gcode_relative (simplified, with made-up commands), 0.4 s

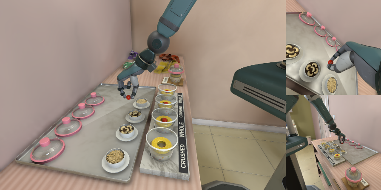R 323 496 91, 1 0 -100, 49 87 0, 6, tips 15 32 124, 15 62 125, 6 44 66. Base. Camera -215 596 375, 85 -25 -46, -30 -95 -2

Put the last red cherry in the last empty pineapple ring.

G91 G1 X-94.8 Y-15.8 Z11.3 A-0.1 B0.1 C8.8 S0.0
